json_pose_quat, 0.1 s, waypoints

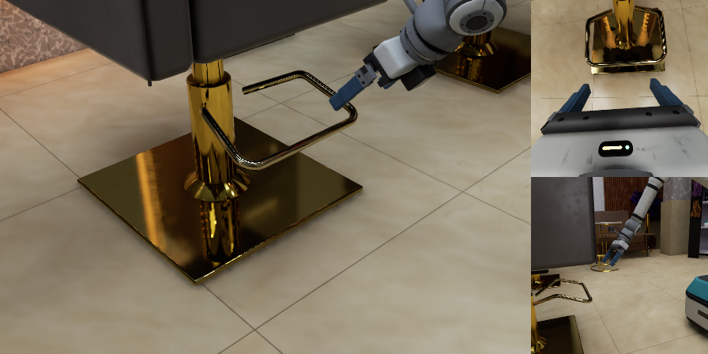R 651 -284 381, 66 8 -75, 6 -100 -6, 110. Camera 93 382 791, 64 -54 -55, -65 -76 -3
{"arm": {"position": [0.651, -0.284, 0.381], "rotation": [0.038, -0.934, -0.019, -0.354], "gripper": 0.110}}

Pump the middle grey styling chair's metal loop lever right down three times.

{"done": true}
